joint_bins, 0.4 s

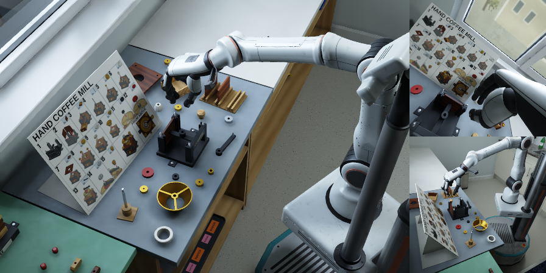R joints -21 -1 112 2 29 -18, 600 245 153, 10 7 -99, 90 42 12, 23, tips 22 45 177, 33 89 178, 9 88 178, -14 57 93, -30 55 84. Torso joints 346. Base. Camera -440 980 1389, 52 -42 -74, -63 -78 -1

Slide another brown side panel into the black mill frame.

169 120 137 180 133 54 43 128 128 128 128 128 128 128 128 128 128 128 128 128 128 128 128 128 128 128
